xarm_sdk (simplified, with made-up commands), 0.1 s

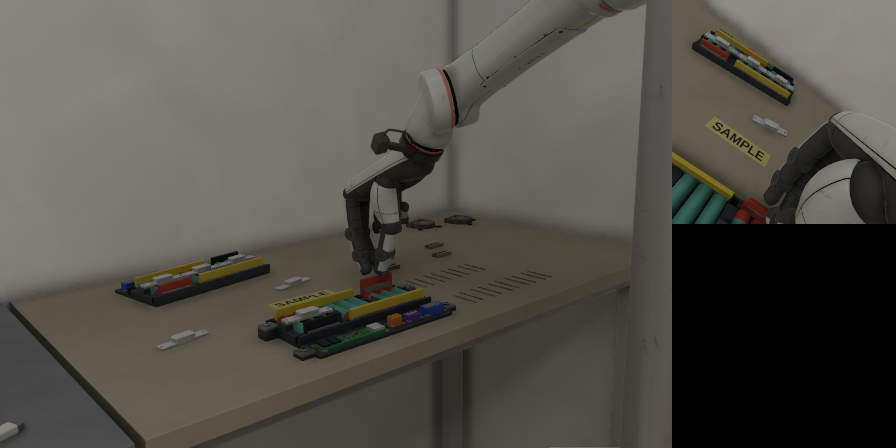R 515 368 865, 0 0 -100, 75 66 0, 0, tips 21 55 176, 34 76 178, 9 74 178, -14 57 94, -30 56 84. Base. Camera -518 355 1149, 98 7 -21, 7 -100 -3
arm.set_servo_cartesian([514.8, 368.3, 864.7, 179.9, -0.3, 131.4])
arm.set_gripper_position(0)
arm.move_thumb(21.4, 55.3, 176.5)
arm.move_index(33.6, 75.7, 178.1)
arm.move_middle(9.0, 73.8, 178.3)
arm.move_ring(-13.7, 57.0, 93.8)
arm.move_little(-30.1, 55.7, 84.5)
base.move(0.0, 0.0, 0.0)

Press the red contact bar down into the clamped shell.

arm.set_servo_cartesian([514.1, 368.5, 859.2, 179.9, -0.3, 131.4])
arm.move_thumb(21.4, 57.9, 176.5)
arm.move_index(33.6, 74.0, 178.0)
arm.move_middle(9.0, 73.4, 178.2)
arm.move_ring(-13.7, 57.0, 94.0)
arm.move_little(-30.5, 55.9, 84.0)
base.move(0.1, 0.1, 0.0)
